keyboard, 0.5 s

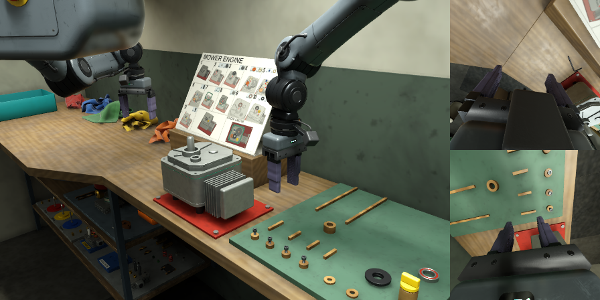R 122 385 825, -1 100 0, -79 -1 -62, 49. L -304 328 1286, 0 100 0, 94 0 -35, 94. Base. Camera 521, -1 34 94, 100 4 0

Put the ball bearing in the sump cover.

R> d106 f35 s81 q5
